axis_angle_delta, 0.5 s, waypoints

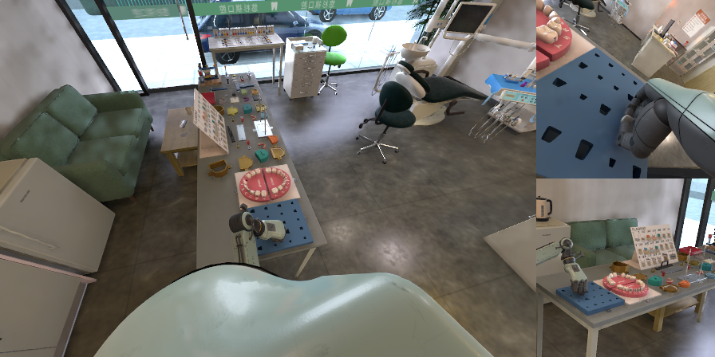R 345 -245 -1, 0 0 -100, -42 -91 0, 1, tips 22 40 128, 25 68 130, 8 52 86, -13 48 76. Base. Head -35 52. Camera 92 -43 835, 51 -35 -78, -57 -82 0

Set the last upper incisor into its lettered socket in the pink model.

position: 1.1 -0.2 3.5; rotation: -0.01 -0.01 1.00 4.9; gripper: 0.0; thumb: 0.1 0.5 -0.2; index: 0.1 -0.5 -0.2; middle: 0.0 0.0 -0.6; ring: 0.0 0.1 -0.5
base: 0.0 0.0 0.0
head: 0.1 0.0
